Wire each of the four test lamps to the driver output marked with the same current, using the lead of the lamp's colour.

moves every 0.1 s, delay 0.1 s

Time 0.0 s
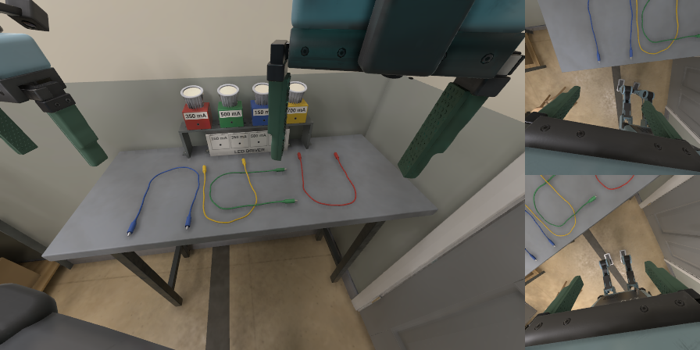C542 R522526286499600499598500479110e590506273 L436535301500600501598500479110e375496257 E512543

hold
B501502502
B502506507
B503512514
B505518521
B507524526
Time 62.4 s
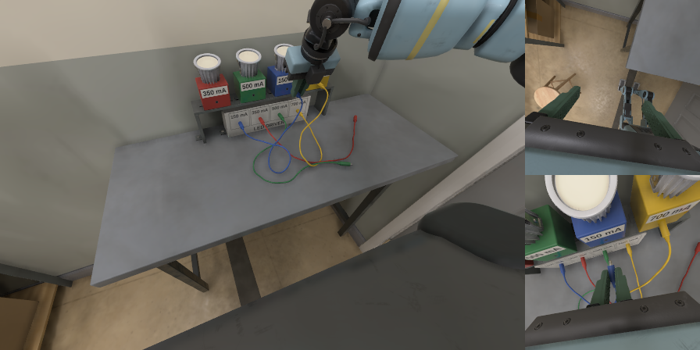C551 R527564378486590540595500532011e600514314 L408533255500600501594500535110e381493185 E480551

R498507506
R499503501
hold
hold
R500500500500499500500
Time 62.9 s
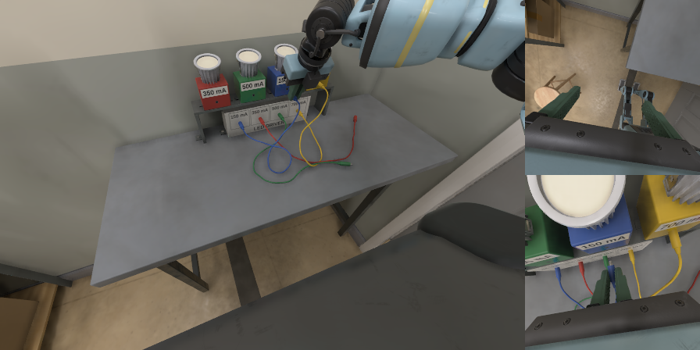C551 R526568381485590540594501534011e598516316 L408533255500600501594500535110e381493185 E480551

hold
hold
R499499503
R498498506
R498498507499499499500
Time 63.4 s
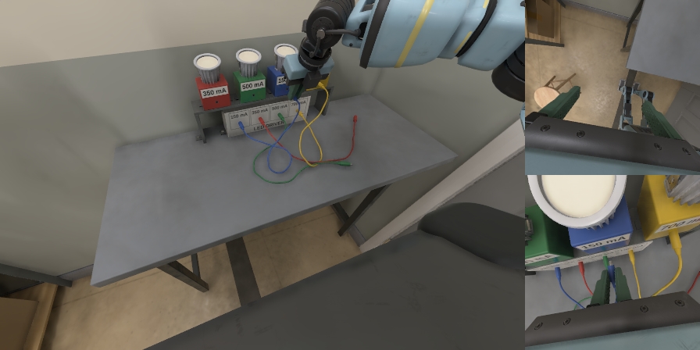C551 R526568382484590540594501535011e598516316 L408533255500600501594500535110e381493185 E480551

R498499506
R498499506
R498500506
R497500507e494497501
R497500507
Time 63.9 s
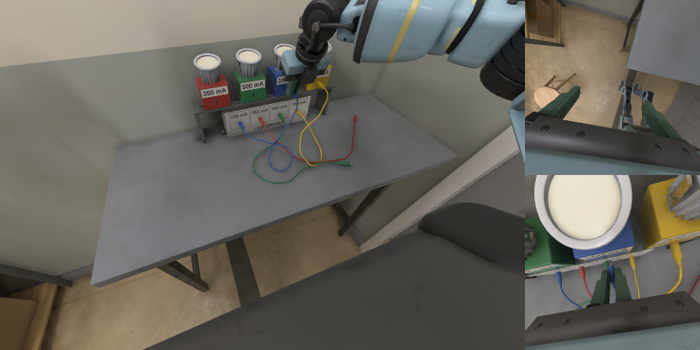C551 R525568385485591539593500536011e595517317 L408533255500600501594500535110e381493185 E480551

R498499506
R498500506501500501500
R497500508502499501500
R497499509503499501500
R496499510
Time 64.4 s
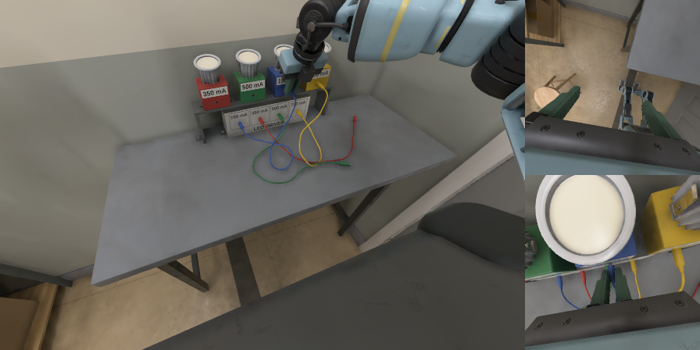C551 R523568389484591539593500536011e592517318 L408533255500600501594500535110e380494186 E480551

R496499511
hold
R497499509
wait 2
R498499506502500501500
R499499503501500500500
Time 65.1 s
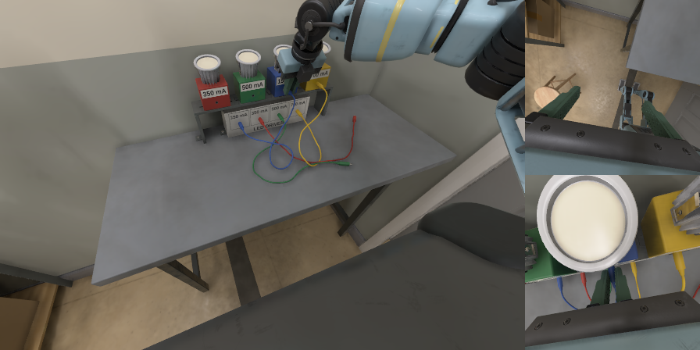C550 R523568390485591539593500536011e590517319 L408533255500600501594500535110e380494186 E480551

R500499500
R500500499500500500500
hold
R500500499
hold
